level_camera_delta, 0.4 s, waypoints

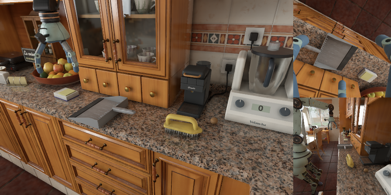R -318 201 659, 0 100 0, -86 -1 50, 129, tips 0 -73 147, 63 36 147, -63 36 147. Camera 1418, -2 46 89, 100 4 0

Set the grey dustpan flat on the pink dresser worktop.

R517524514501531503476t500509500i487493500m513493500
